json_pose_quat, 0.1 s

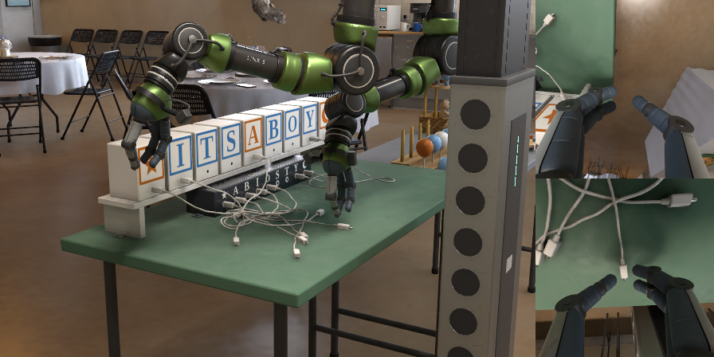R 171 159 852, -7 -5 -100, 8 -100 4, 22, tips 0 -20 145, 12 19 146, -12 19 146. L 380 590 1022, 26 0 -97, 0 100 -1, 21, tips 0 19 146, 12 -19 146, -12 -19 146. Base. Camera -579 1659 1328, 52 -82 -24, -85 -53 -1
{"right": {"position": [0.171, 0.159, 0.852], "rotation": [0.022, 0.998, 0.041, -0.038], "gripper": 0.022, "thumb": [0.000, -0.020, 0.145], "index": [0.012, 0.019, 0.146], "middle": [-0.012, 0.019, 0.146]}, "left": {"position": [0.380, 0.590, 1.022], "rotation": [0.132, -0.002, 0.991, -0.003], "gripper": 0.021, "thumb": [0.000, 0.019, 0.146], "index": [0.012, -0.019, 0.146], "middle": [-0.012, -0.019, 0.146]}, "base": [0.000, 0.000, 0.000]}

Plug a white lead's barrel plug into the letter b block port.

{"right": {"position": [0.172, 0.161, 0.825], "rotation": [0.024, 0.998, 0.044, -0.040], "gripper": 0.016, "thumb": [0.000, -0.015, 0.145], "index": [0.012, 0.014, 0.146], "middle": [-0.012, 0.015, 0.146]}, "left": {"thumb": [0.000, 0.020, 0.146], "index": [0.012, -0.019, 0.147], "middle": [-0.012, -0.019, 0.147]}}
